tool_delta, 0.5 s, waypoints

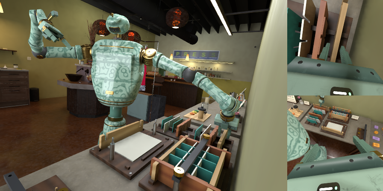R -437 -84 820, 75 62 -24, -15 -19 -97, 110. L 496 334 794, 22 93 31, 81 1 -59, 34. Base. Camera 1245, 2 18 98, 100 -10 0

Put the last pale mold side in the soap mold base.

R500500500 L496500509500500500500 B500500500
